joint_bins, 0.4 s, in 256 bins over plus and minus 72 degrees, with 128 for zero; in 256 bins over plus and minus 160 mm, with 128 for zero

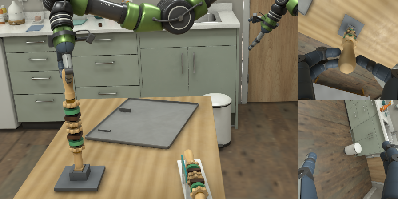R joints 6 -15 135 19 -97 30, 496 -230 240, 83 -12 -54, 38 -58 72, 126, tips 0 -75 146, 12 74 147, -12 74 147. L joints 64 55 56 -39 -106 -101, 317 851 323, 5 0 -100, -91 42 -4, 26, tips 0 22 129, 12 -21 131, -12 -21 131. Torso joints 753. Base. Camera -695 1393 675, 72 -59 -35, -65 -76 -6

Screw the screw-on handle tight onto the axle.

128 128 128 128 128 128 255 128 128 128 128 128 128 128 128 128 128 120 145 134 144 94 16 128 126 127 128 129 127 128 129 127 128 128 128 128
